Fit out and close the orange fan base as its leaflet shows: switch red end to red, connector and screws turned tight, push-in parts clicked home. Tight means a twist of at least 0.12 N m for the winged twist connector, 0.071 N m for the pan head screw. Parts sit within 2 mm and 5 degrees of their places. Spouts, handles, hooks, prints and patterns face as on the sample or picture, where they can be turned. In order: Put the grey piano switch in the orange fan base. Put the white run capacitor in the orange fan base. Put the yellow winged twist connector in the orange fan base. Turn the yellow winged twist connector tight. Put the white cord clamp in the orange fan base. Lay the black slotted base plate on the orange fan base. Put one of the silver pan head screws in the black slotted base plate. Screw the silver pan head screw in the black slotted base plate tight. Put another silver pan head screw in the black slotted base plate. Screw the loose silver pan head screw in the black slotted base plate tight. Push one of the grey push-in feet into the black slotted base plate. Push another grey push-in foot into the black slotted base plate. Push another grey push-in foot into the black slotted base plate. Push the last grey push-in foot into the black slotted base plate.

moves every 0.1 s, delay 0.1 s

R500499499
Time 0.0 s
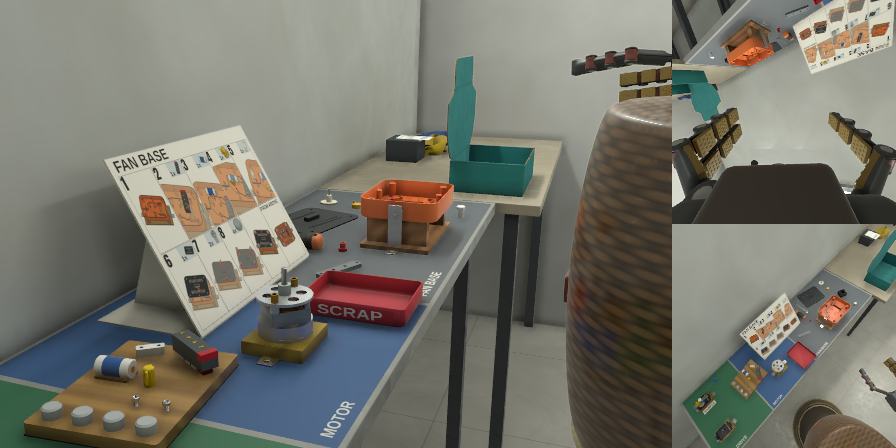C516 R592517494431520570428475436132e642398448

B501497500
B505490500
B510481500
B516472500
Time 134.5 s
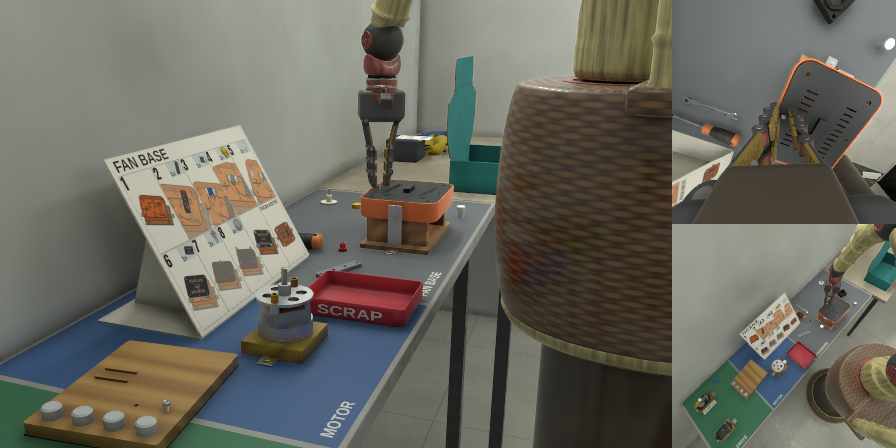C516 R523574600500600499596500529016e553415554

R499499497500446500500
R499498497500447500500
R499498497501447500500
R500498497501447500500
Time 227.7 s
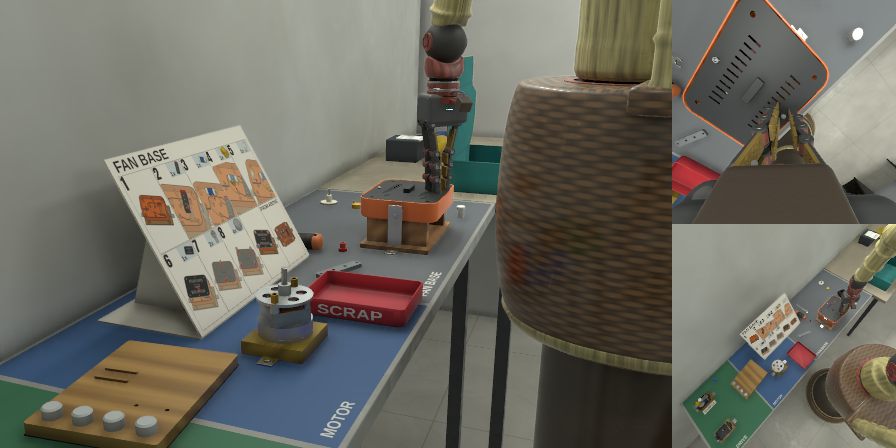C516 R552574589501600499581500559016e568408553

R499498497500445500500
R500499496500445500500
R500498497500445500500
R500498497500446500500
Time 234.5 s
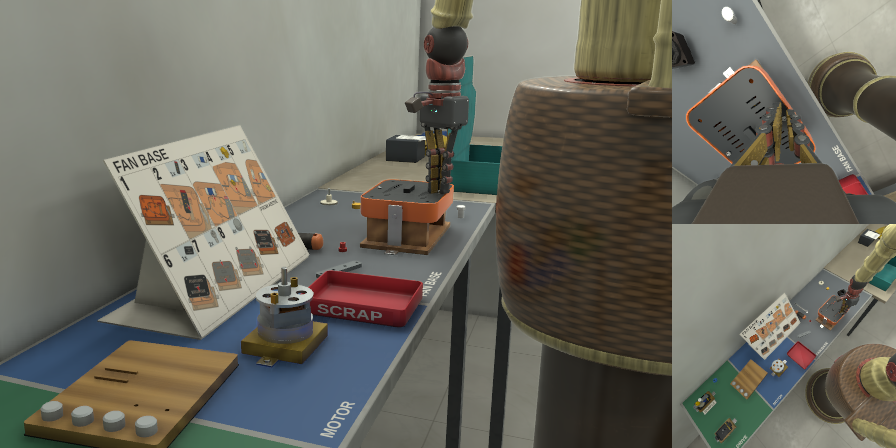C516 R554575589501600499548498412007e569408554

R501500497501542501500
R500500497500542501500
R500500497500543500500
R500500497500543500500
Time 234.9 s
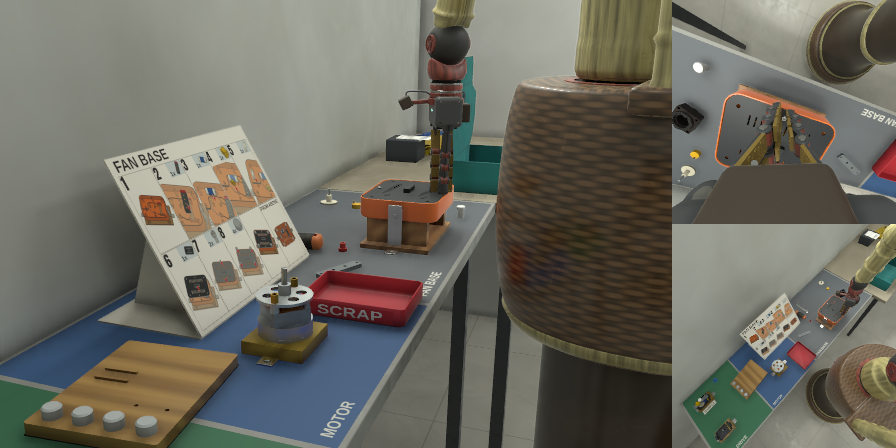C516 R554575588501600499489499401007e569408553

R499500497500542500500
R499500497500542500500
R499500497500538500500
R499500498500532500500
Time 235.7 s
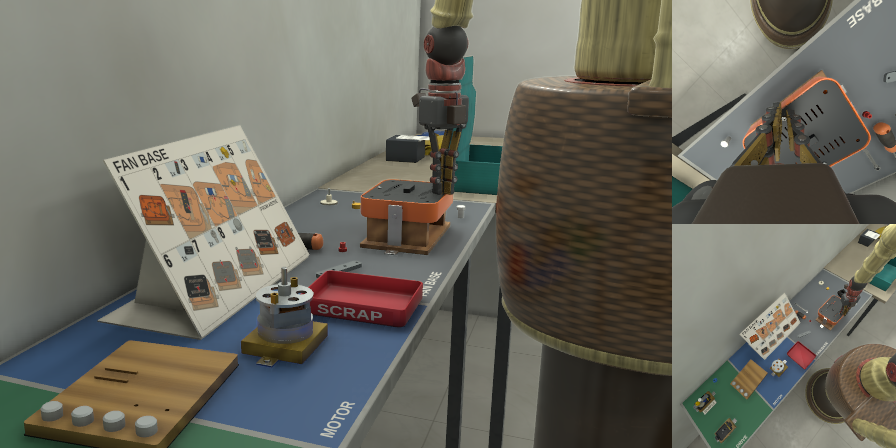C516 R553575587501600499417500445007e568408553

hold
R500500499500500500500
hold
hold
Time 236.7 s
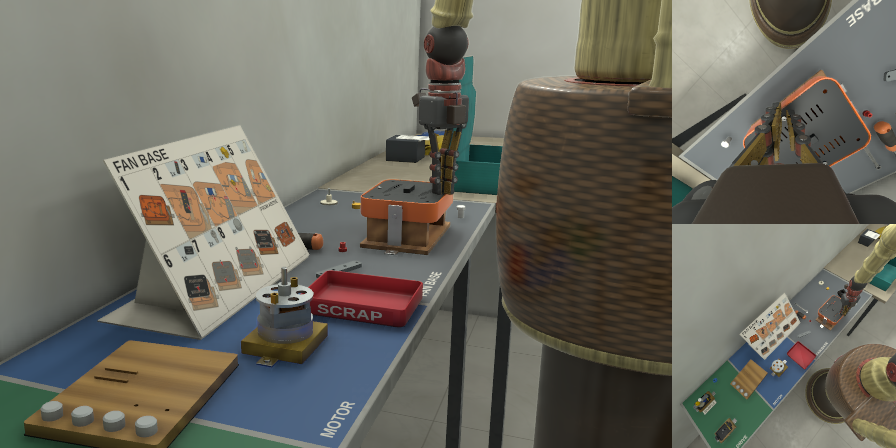C516 R553575587501600499416500445015e568408553

hold
R500499499500495501500
R501498499500487501500
R501497499500474500500
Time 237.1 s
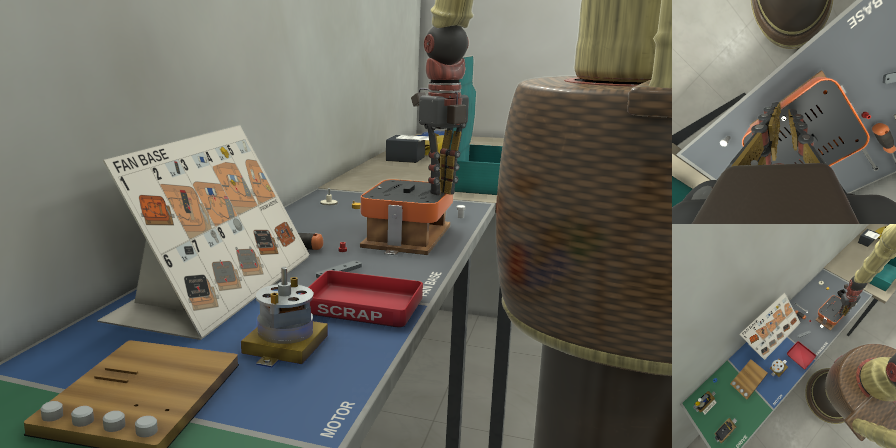C516 R553575587501600499421500439015e569408553

R501497500500458500500
R501497500500448500500
R502498501500445501500
R501498501500445501500
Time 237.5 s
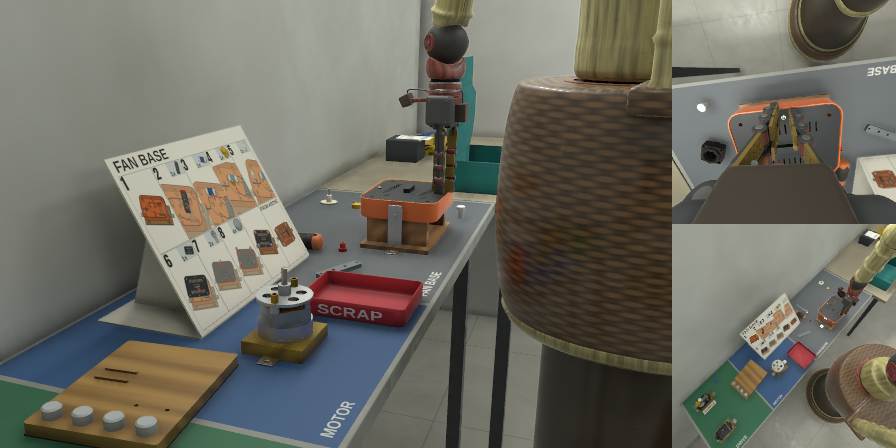C516 R554575588501600499478499403016e569408553

R501498501500445500500
R500498500500444500500
R499498500500444500500
R499499500500445500500
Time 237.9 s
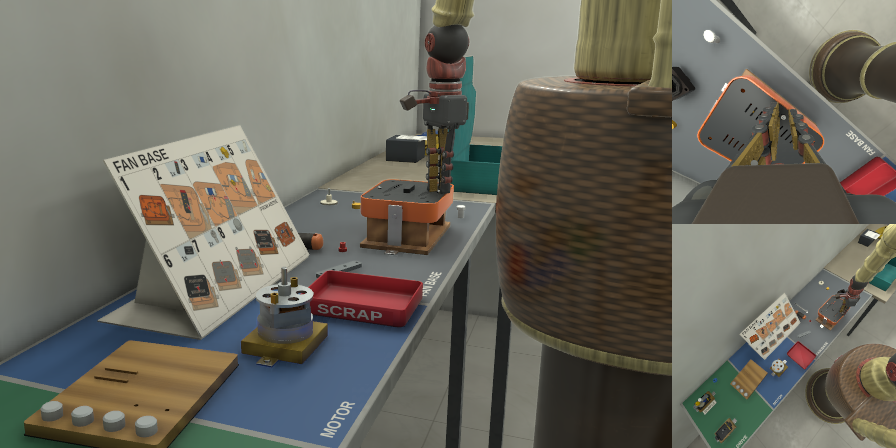C516 R554575588501600499547499412016e569408553

R499499500500445500500
R499499500500444500500
R498498500500444500500
R498498499500445500500
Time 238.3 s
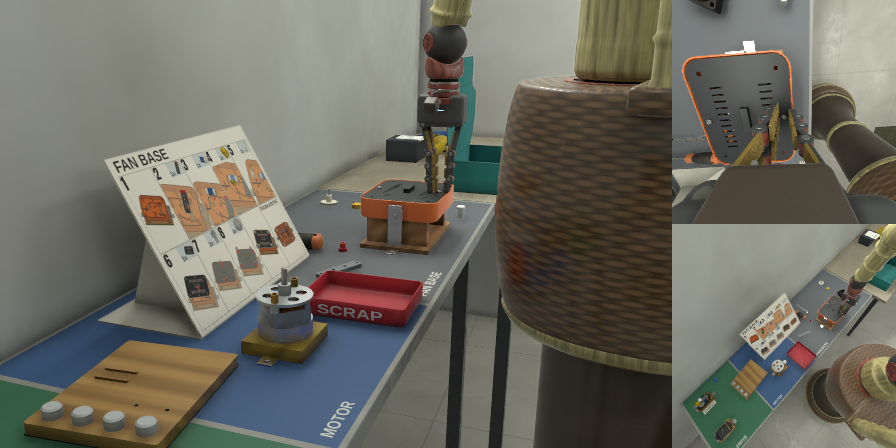C516 R553575589501600499599499483016e568408553

R498498498500445500500
R499499498500444500500
R499498498500444500500
R499498497500445500500
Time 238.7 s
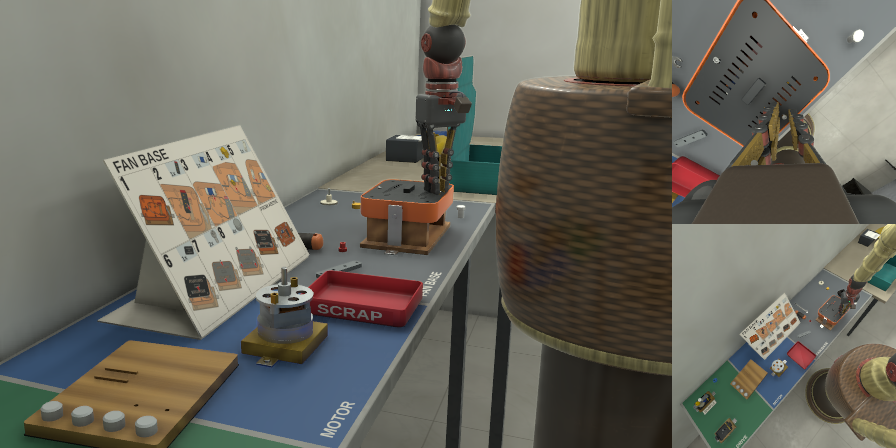C516 R552575589501600499580500560016e568408553

R499498497500445500500
R499499497499445500500
R499498497500445500500
R500498497500444500500
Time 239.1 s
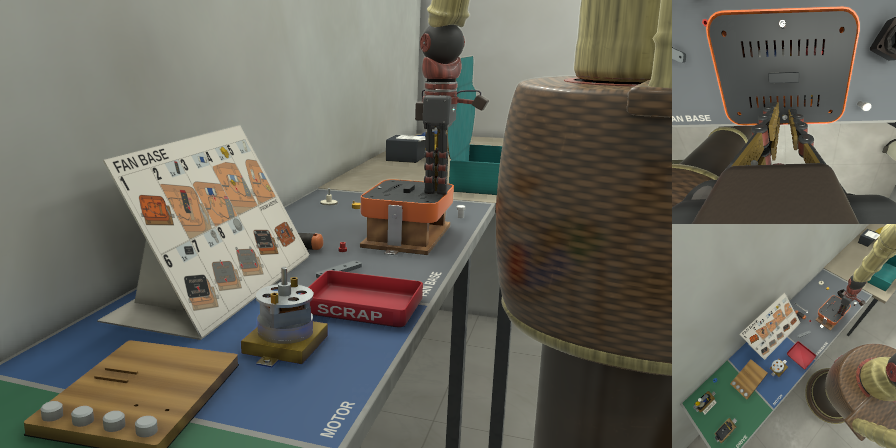C516 R551575588501600499513501599016e567408553

R501498497500444500500
R501499497500445500500
R502499497500445500500
R502498497500444500500
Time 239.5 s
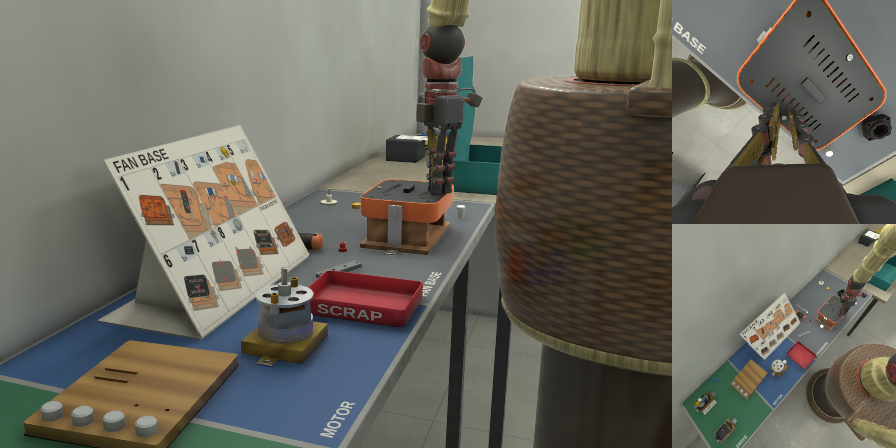C516 R552575587501600499437501578016e567408553

R502498497500444500500
R502498497500445500500
R503498498500445500500
R502499499500452500500
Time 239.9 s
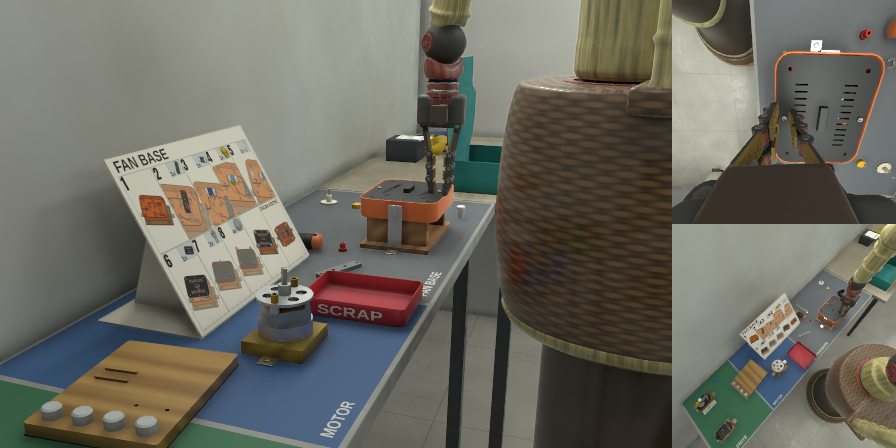C516 R552575587501600499400501508016e568407553

R502501499500466500500
R501501499500481500500
R500500499500492500500
R500500499
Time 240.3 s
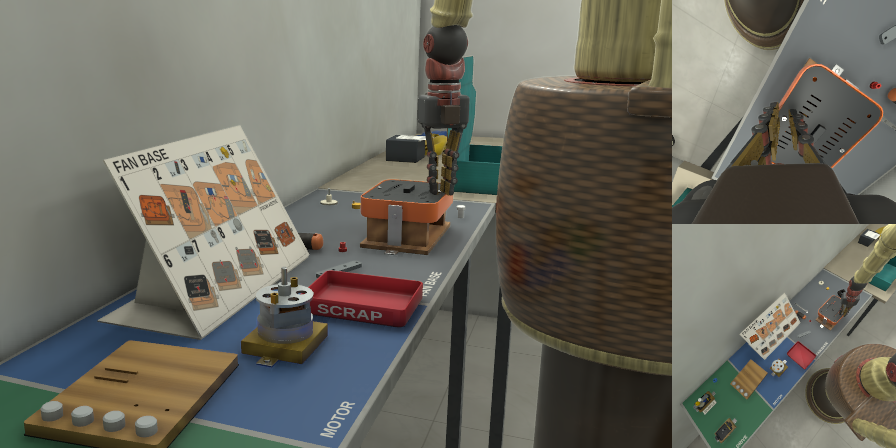C516 R553575586501600499403501474016e568408553

hold
hold
R500500499500501501485
hold
hold
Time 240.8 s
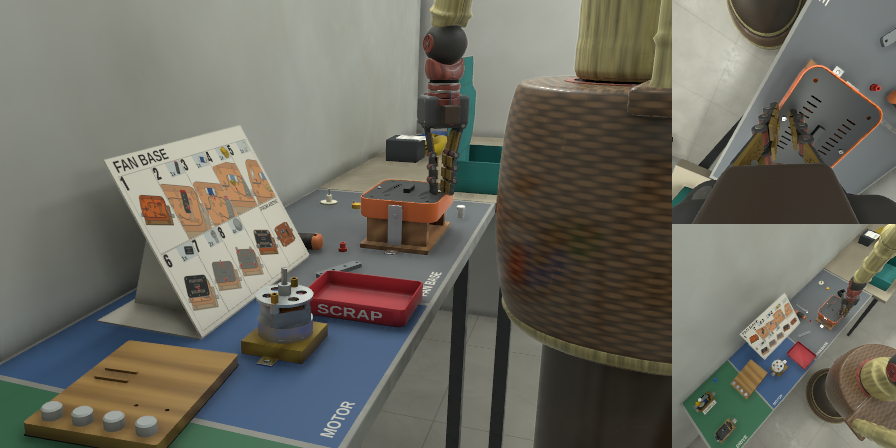C516 R553575587501600499403501474015e568408553

hold
hold
hold
hold
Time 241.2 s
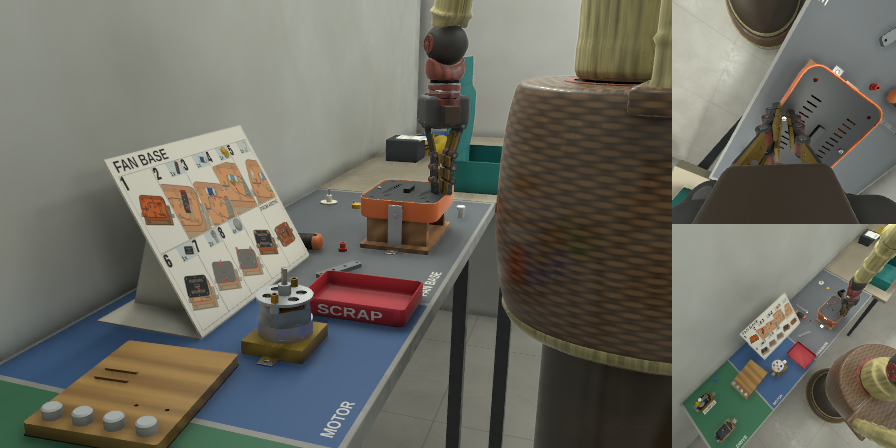C516 R553575587501600499403500474008e568408553

hold
hold
hold
R500499498500506500500
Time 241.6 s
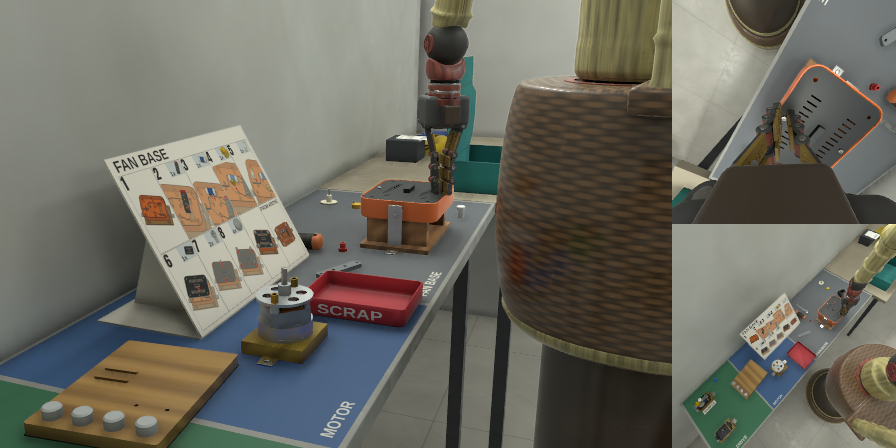C516 R553575587500600499403500474007e568408553

R499499498500515500500
R499499498500525500500
R498499499500534500500
R498499499500539500500
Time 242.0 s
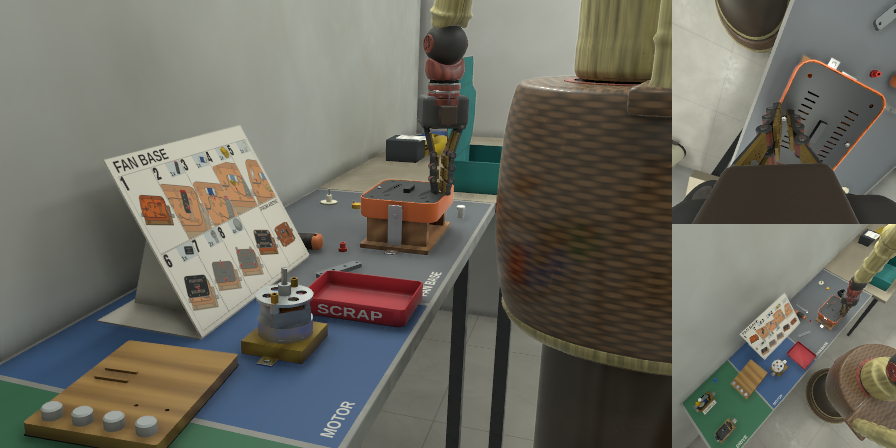C516 R553575587500600499400500500007e568408553

R498499499500540500500
R498499500500540500500
R498499500500540500500
R498499500501540500500
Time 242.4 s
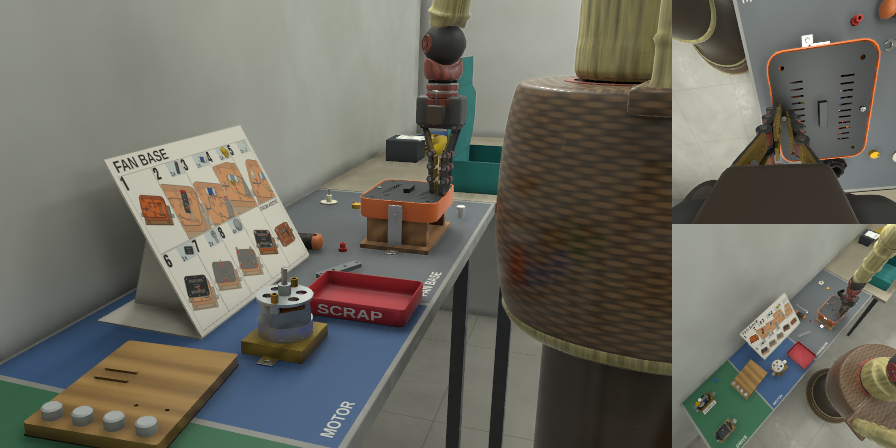C516 R552575587501600499416501555007e567408553

R498499501501540500500
R498499501500540500500
R498499501500541501500
R499499502501540501500
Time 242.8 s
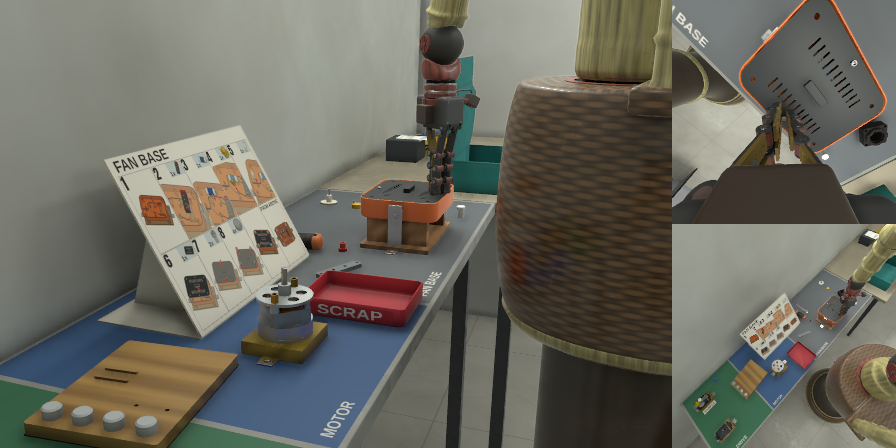C516 R551575587501600499461502592007e567408554

R499499502501540500500
R499499502501540500500
R500499502501540501500
R500499502501540501500
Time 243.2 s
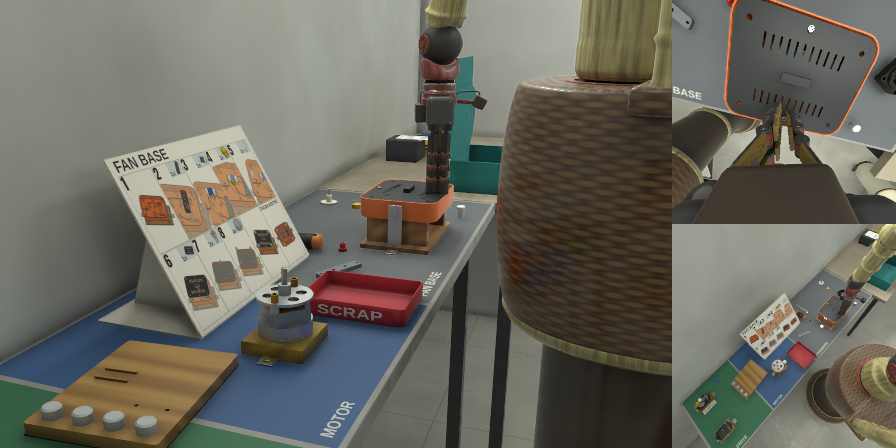C516 R551575588501600499518501598007e567408554

R501499502501541501500
R501499502501541500500
R501499502501540500500
R502499502501540500500
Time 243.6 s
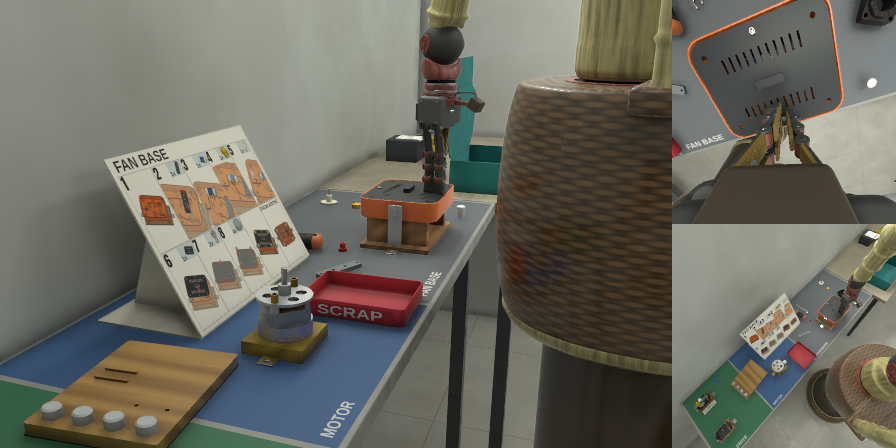C516 R552575589501600499570500572007e567409554

R502499501501540500500
R502499501501540500500
R502499501501540500500
R503499501501540500500
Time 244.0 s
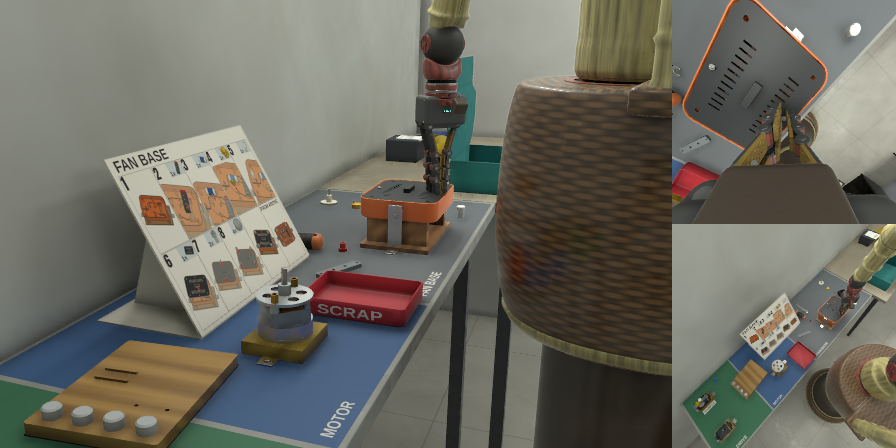C516 R552575589501600499598500521007e568409554

R503499500501540500500
R503499500501540500500
R503499499501540500500
R503499499501541500500
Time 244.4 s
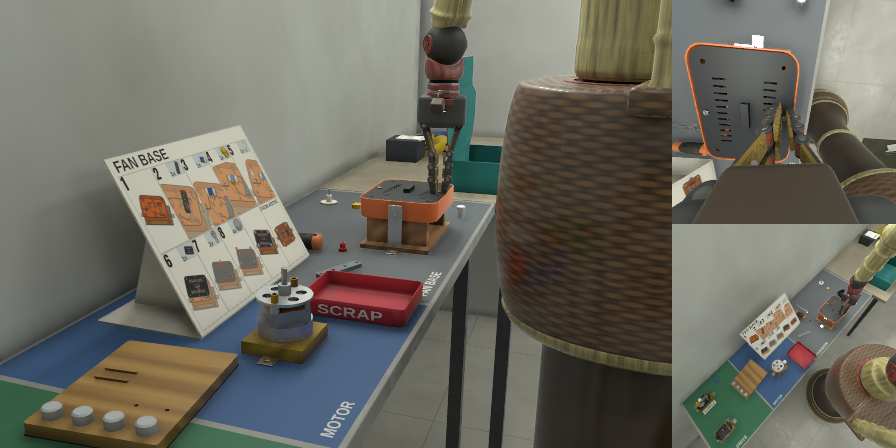C516 R553575589500600498593499464007e569409554

R503499499501541500500
R503499498500540500500
R502499498500540500500
R502499498501540500500
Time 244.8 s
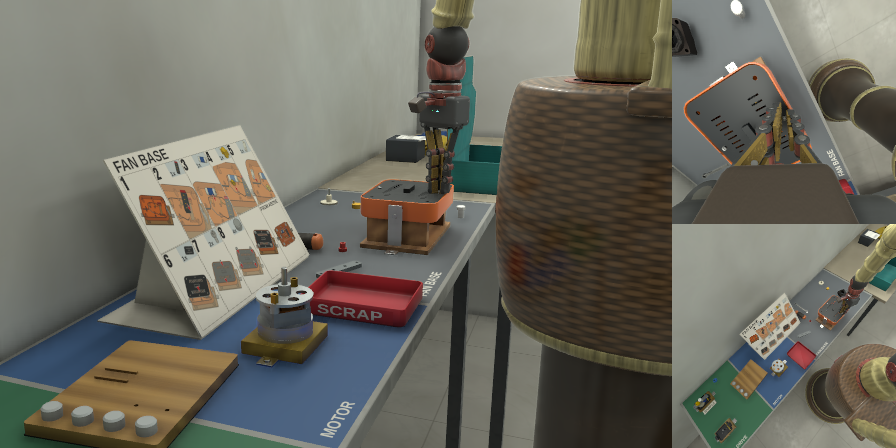C516 R554575589500600499558499418007e569408554

R502500497501541500500
R502500497500541500500
R501500497500541500500
R501500497500540500500
